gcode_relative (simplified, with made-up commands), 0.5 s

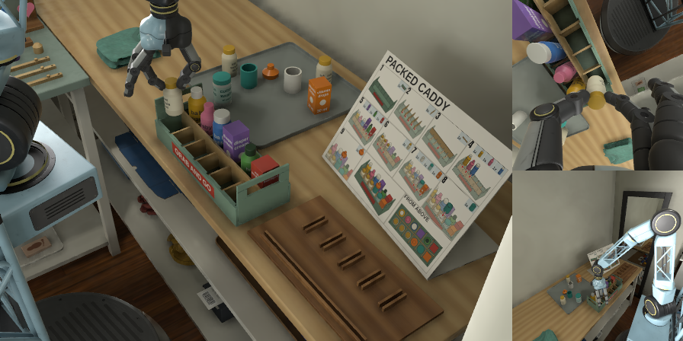R 476 38 982, -2 2 -100, -76 65 3, 23, tips 0 -25 175, 30 95 176, 0 21 178, -30 94 176. Base. Camera -224 -967 1778, 52 53 -67, 72 -70 0

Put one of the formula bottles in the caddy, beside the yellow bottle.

G91 G1 X-0.2 Y0.0 Z-9.1 A0.0 B0.0 C0.0 S7.9
